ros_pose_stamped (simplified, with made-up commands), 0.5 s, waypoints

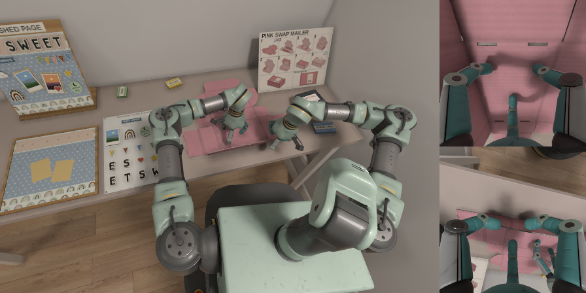R 450 -159 71, 18 3 -98, 13 99 5, 43, tips 0 -29 132, 26 15 133, -25 14 133. L 526 12 17, 0 0 -100, 76 65 0, 76, tips 0 46 146, 41 -23 146, -39 -22 146. Base. Camera -26 175 822, 52 -11 -85, -10 -99 7
right_pose: {position: {x: 0.4496, y: -0.1588, z: 0.0714}, orientation: {x: 0.067, y: 0.993, z: 0.019, w: 0.090}}
right_gripper: {position: 0.0426}
right_thumb: {thumb_x: 0.0000, thumb_y: -0.0294, thumb_z: 0.1324}
right_index: {index_x: 0.0256, index_y: 0.0148, index_z: 0.1326}
right_middle: {middle_x: -0.0251, middle_y: 0.0144, middle_z: 0.1328}
left_pose: {position: {x: 0.5256, y: 0.0121, z: 0.0168}, orientation: {x: 0.420, y: 0.908, z: -0.001, w: 0.001}}
left_gripper: {position: 0.0761}
left_thumb: {thumb_x: 0.0000, thumb_y: 0.0462, thumb_z: 0.1465}
left_index: {index_x: 0.0409, index_y: -0.0228, index_z: 0.1456}
left_middle: {middle_x: -0.0392, middle_y: -0.0223, middle_z: 0.1458}
base: {forward: 0.0000, left: 0.0000, turn_left: 0.000}

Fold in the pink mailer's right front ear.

right_pose: {position: {x: 0.4573, y: -0.1565, z: 0.0360}, orientation: {x: 0.031, y: 0.984, z: 0.032, w: 0.170}}
right_gripper: {position: 0.0430}
right_thumb: {thumb_x: 0.0000, thumb_y: -0.0296, thumb_z: 0.1322}
right_index: {index_x: 0.0264, index_y: 0.0153, index_z: 0.1328}
right_middle: {middle_x: -0.0257, middle_y: 0.0145, middle_z: 0.1326}
left_pose: {position: {x: 0.5255, y: 0.0128, z: 0.0010}, orientation: {x: 0.420, y: 0.907, z: 0.002, w: 0.000}}
left_gripper: {position: 0.0769}
left_thumb: {thumb_x: 0.0000, thumb_y: 0.0459, thumb_z: 0.1468}
left_index: {index_x: 0.0378, index_y: -0.0239, index_z: 0.1488}
left_middle: {middle_x: -0.0403, middle_y: -0.0242, middle_z: 0.1476}
base: {forward: 0.0000, left: -0.0001, turn_left: 0.000}
